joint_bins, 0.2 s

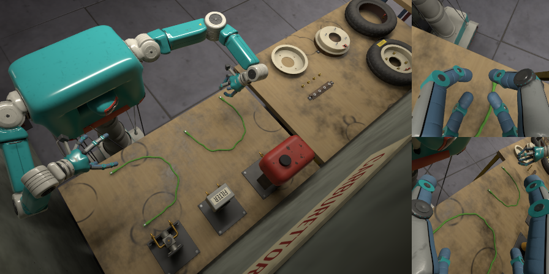R joints 50 28 -5 121 -73 100 -102, 321 -93 308, -24 79 -56, 97 23 -8, 126, tips 0 -73 123, 72 0 123, 0 72 123, -72 0 123. L joints 28 92 -29 88 113 -112 -14, 292 533 147, -46 -26 -85, -84 43 33, 32, tips 0 23 123, 23 0 123, 0 -23 123, -23 0 123. Torso joints 469. Base. Camera 756 -67 1164, -28 32 -90, 61 79 9

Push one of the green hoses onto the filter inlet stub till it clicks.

129 129 128 128 129 127 128 255 128 128 128 128 128 128 128 128 128 128 128 128 146 121 84 119 110 133 98 66 128 128 128 128 128 128 128 128 128 128 128 128 127 128 128 128
